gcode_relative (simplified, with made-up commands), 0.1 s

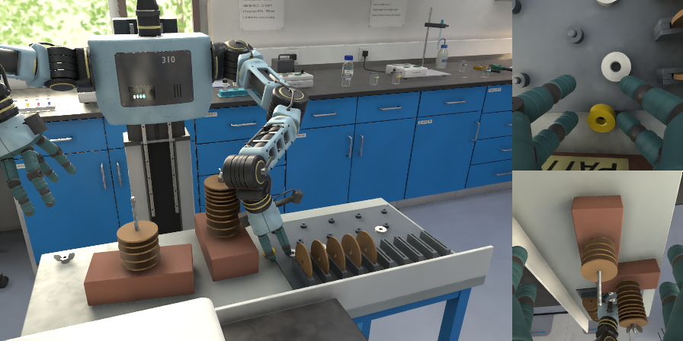R 522 -232 224, 7 37 -93, -99 17 0, 112, tips 19 -66 131, 19 66 131, -19 66 131, -19 -66 131. L 535 193 22, -15 36 -92, 98 -9 -20, 35, tips 18 26 131, 19 -26 131, -19 -26 131, -19 25 131. Base. Camera 1255 -88 534, -87 28 -39, 31 95 0

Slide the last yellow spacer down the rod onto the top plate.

T2 G91 G1 X0.0 Y-0.1 Z-1.0 A-0.6 B-1.2 C0.7 S35.1
